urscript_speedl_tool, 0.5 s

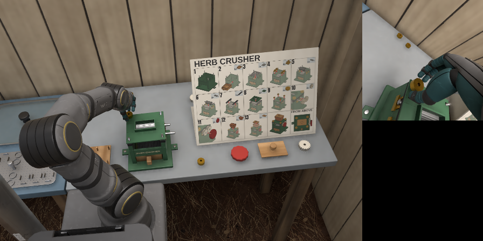R -214 811 757, -1 100 1, 16 -1 99, 31, tips 13 17 105, 17 61 105, 3 61 105. Base. Camera 956, -4 75 66, 100 5 0

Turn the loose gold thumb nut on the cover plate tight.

speedl(in_tool([-0.001, -0.002, 0.001, 0.02, -0.01, -1.77]), a=5)
rq_move(156)
set_thumb([0.000, 0.000, 0.000])
set_index([0.000, 0.000, 0.000])
set_middle([0.000, 0.000, 0.000])
set_base([0.000, 0.000, 0.000])
